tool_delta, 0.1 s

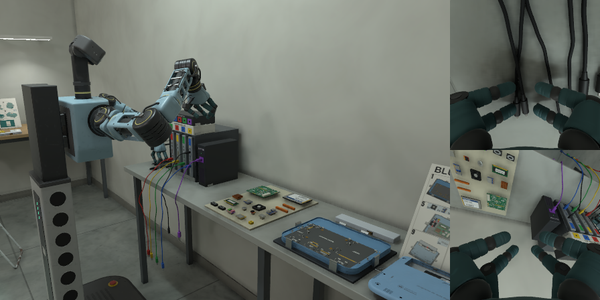R -77 202 1381, 28 85 45, -85 -1 53, 36, tips 19 -26 111, 19 26 111, -19 18 131, -19 -19 131. L -383 562 1953, 0 100 0, 53 0 -85, 23, tips 19 20 109, 19 -20 109, -19 -20 109, -19 20 109. Base. Camera 1324, 0 24 97, 100 1 0

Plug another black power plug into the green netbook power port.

R500500500500500500501t500500500i500500500m500500500r500500500 L499491506500500500499t500500500i500500500m500500500r500500500
